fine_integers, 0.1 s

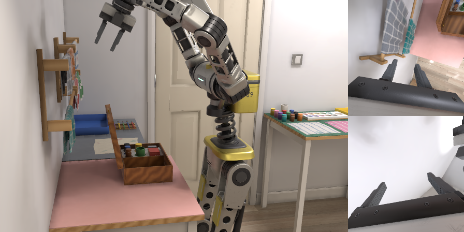R 530 60 836, 75 63 22, -56 77 -31, 110. L 519 230 623, 44 -14 -89, -90 0 -44, 46. Base. Camera 580 1535 716, -22 -94 -25, -98 22 2
52997,6036,83580,-6592,11793,3177,11000,51911,23030,62343,-19804,20559,-6117,4558,0,0,0

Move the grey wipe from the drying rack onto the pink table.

55782,3401,82872,-2921,13450,3994,11000,51905,23036,62336,-19805,20559,-6122,4558,-12,-5,-3
